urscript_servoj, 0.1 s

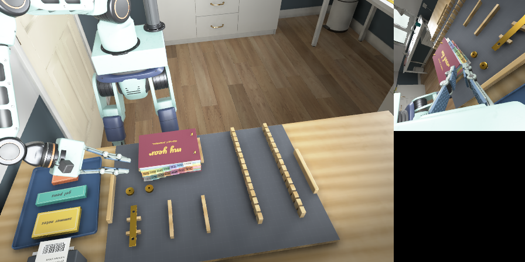R joints 38 62 19 84 28 71 83, 503 -17 108, -13 79 -59, 78 -29 -56, 19. Torso joints 397. Base. Camera 1020 153 745, -69 8 -72, 16 99 -5
servoj([0.6579, 1.0881, 0.3300, 1.4615, 0.4802, 1.2361, 1.4543])
rq_move(220)
set_torso([0.397])
set_base([0.000, 0.000, 0.0000])

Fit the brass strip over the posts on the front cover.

servoj([0.6111, 0.9906, 0.3575, 1.5115, 0.3850, 1.0686, 1.2505])
rq_move(211)
